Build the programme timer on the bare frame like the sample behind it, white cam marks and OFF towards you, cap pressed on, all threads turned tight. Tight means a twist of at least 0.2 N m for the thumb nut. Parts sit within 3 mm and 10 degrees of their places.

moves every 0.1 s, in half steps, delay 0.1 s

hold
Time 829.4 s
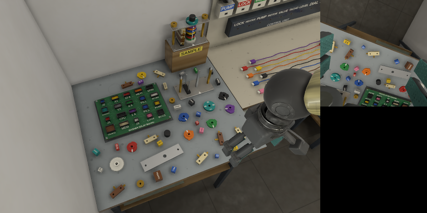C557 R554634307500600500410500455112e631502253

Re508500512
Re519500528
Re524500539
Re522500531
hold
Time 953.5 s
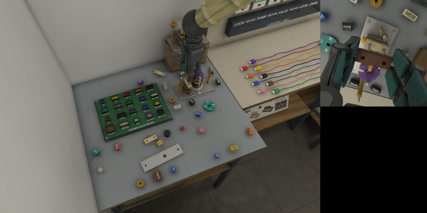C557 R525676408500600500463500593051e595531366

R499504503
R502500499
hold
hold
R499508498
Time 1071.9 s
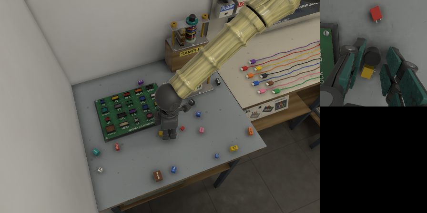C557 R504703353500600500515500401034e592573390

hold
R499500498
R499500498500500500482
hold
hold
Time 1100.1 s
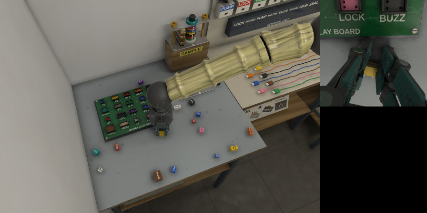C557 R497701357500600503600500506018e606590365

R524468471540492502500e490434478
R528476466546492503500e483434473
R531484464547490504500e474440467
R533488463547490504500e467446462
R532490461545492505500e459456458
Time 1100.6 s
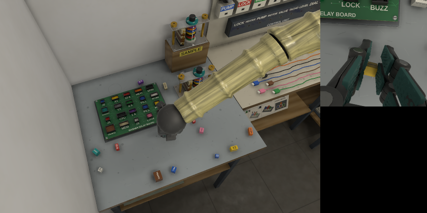C557 R505694348494591541599501514018e601573357

R533494460546492507500e447466451
R533498460546492507500e441476450
R533500460546492507500e434488446
R534502462547492509500e429498442
R534504462546490510500e426508439
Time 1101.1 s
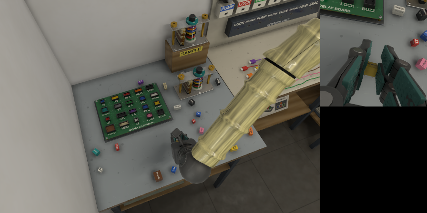C557 R514693338483565574597500522018e586567344

R534506462546490510500e421520435
R534508462547492511500e416538434
R533510463546492514500
R532516466545492513500
R532518468543492514500
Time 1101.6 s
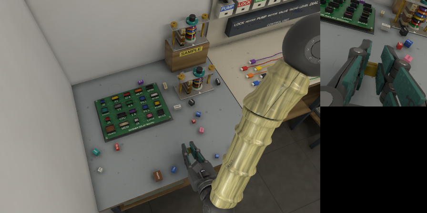C557 R524695328469526592595501532018e564577326

R523520474538494513500e431564428
R516520481528496510500e441548424
R509512492515500504500e465524449
Re490508485
hold
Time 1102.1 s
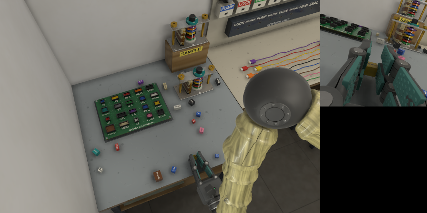C557 R528699323464499593593500536018e552587312

R500500500
hold
R501504497e494500487
R502510499e488502479
R500510500e486502473
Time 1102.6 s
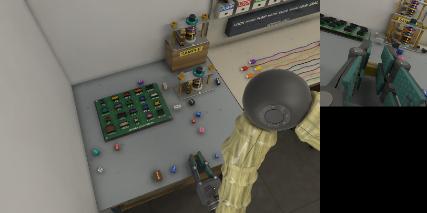C557 R528700323464500593593500536018e551588309

R500508500500500500500e487500475
R500506500
hold
hold
hold
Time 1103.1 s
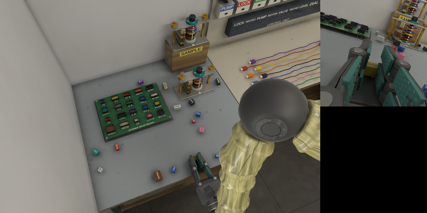C557 R528702323464500593593500536018e549588306

R501500497500500500517
hold
hold
hold
R500498500
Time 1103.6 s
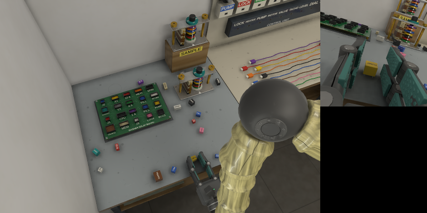C557 R528702323464500593593500536035e549588306

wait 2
R500500500
hold
R500496500
R500476500499500498500e498468480
R500458500494500499500e498434458
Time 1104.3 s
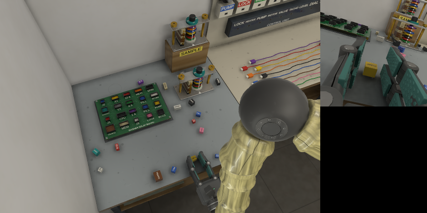C557 R528698323464501593593500536035e549585304

R501454497480500492500e510400452
R501462497464500486500e537384487
R502472499457502484500
R503482501456502482510
R500486500454500483500
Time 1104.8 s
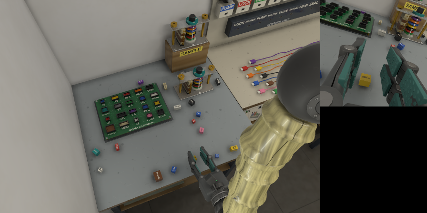C557 R529691323467533588593499536036e560557305

R499488498455500485500e588432575
R497492499455500485500e591446578
R499496503454500483500e590456574
R499498503456500482500
R501500502456500482500
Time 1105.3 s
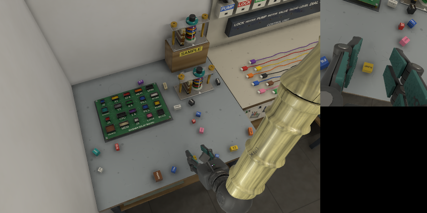C557 R528689323476574563593499536045e583542324

R498500501454500483500e580486566
R499502503455500485500
R499504503455500485500
R499508503454500483500e563524566
R498508501454500483500e562544576
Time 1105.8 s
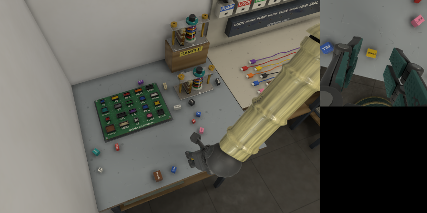C557 R528689323489596527593500536045e602542340

R499510503457500484500e559560578
R501512504461502486500
R501512502468502488500
R502508499483500493500
hold
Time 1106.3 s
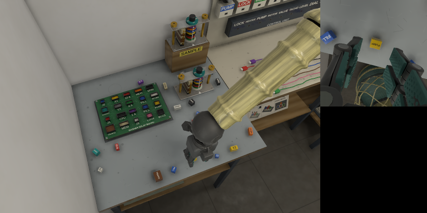C557 R528692323499600500593500536045e613556356

hold
R500498500500500500500
hold
R500500500
R501504497500500500487
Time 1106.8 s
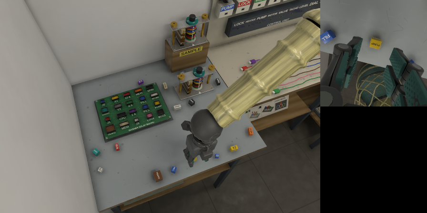C557 R528692323500600500593500536045e614557356

R502526496500498500500
R502548496502496499500
R499552498
R500542500e481526504
R502524499e492520506
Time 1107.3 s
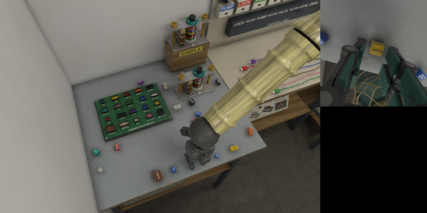C557 R528702323500600501593499538032e608562356

Re498506501
hold
hold
R500500500500500500482
R500500500
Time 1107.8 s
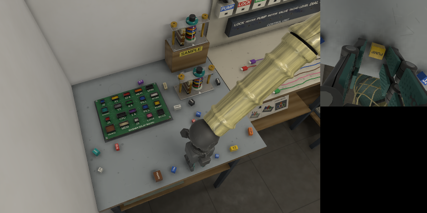C557 R528703323500600501593500537026e608563356

hold
hold
hold
R502500499500500500495
hold
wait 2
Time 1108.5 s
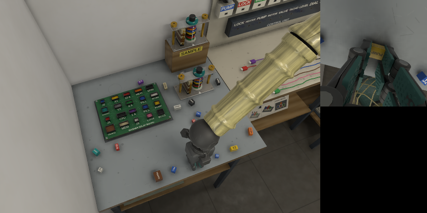C557 R528703323500600500593500537018e608563356

R492480506500498500500
R480462514500496500500
R458468531500492500500
R435486547500486500500
R420498550500484500500e473538504
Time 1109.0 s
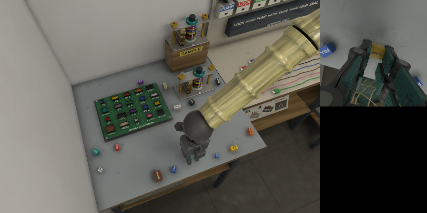C557 R520697330500600500590500544018e607563357

R417502542500484500500e467542501
R419502534501484502500
R422506525501486502500
R443518515501490502500
R470530509501494502500
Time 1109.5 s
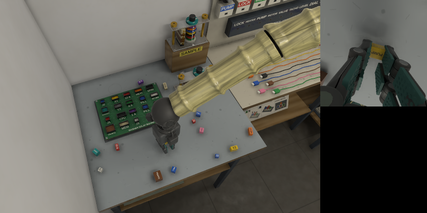C557 R498701339501600500583499555018e596574355

R489526502
R497516499
hold
hold
hold
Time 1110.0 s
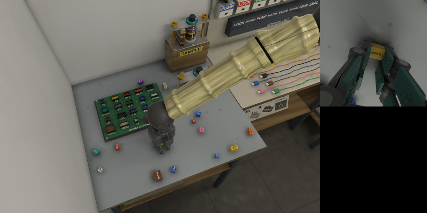C557 R497703339500600501583500556018e594576354

hold
R501504497500500500515
hold
R500502500
R500498500
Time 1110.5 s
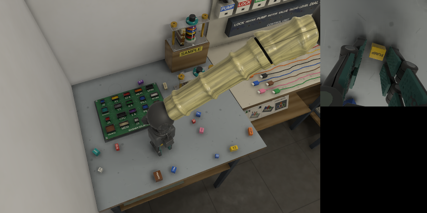C557 R497704339500600500583500556033e594577354

R502484499
R501460497e515484504
R499432498
R500412500
R500404500500500500537
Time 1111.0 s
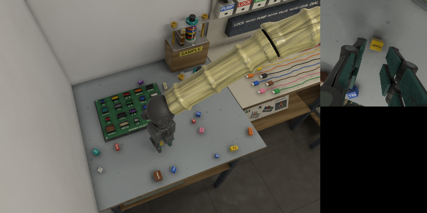C557 R498690339500600501583500556033e598570354

R499402498e530456498
R500410500e526464499
R500426500e520470498
R500454500
R499482498
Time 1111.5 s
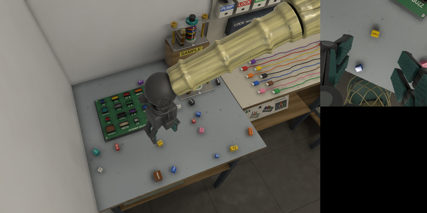C557 R498669339499600500583500556070e605560354

hold
R500500500
hold
hold
hold
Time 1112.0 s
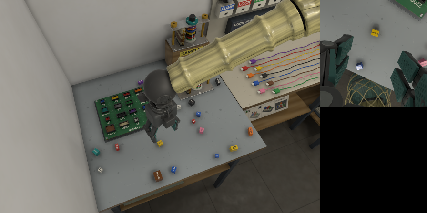C557 R498669339500600500583500556070e605560354

hold
hold
hold
hold
hold
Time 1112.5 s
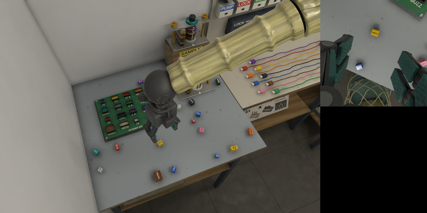C557 R498669339500600500583500556070e605560354

hold
hold
hold
hold
hold
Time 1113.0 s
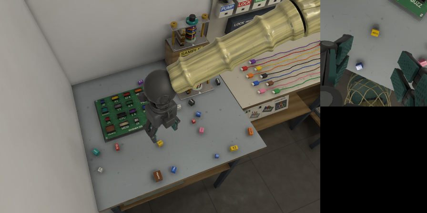C557 R498669339500600500583500556070e605560354

done
